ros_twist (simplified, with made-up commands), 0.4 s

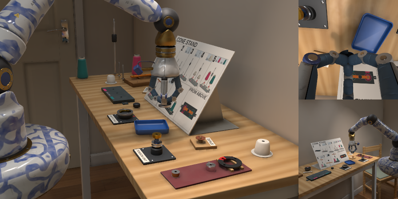R 546 105 111, 0 -1 -100, 50 86 -1, 0, tips 0 -8 132, 7 4 132, -7 4 132. Base. Camera 81 -797 445, 40 87 -30, 91 -41 1

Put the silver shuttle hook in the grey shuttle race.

twist: {linear: {x: -0.064, y: 0.254, z: 0.000}, angular: {x: -0.01, y: 0.00, z: -0.38}}
gripper: {position: 0.000}
thumb: {thumb_x: 0.000, thumb_y: 0.000, thumb_z: 0.000}
index: {index_x: 0.000, index_y: 0.000, index_z: 0.000}
middle: {middle_x: 0.000, middle_y: 0.000, middle_z: 0.000}
cmd_vel: {linear: {x: 0.000, y: 0.000}, angular: {z: 0.000}}
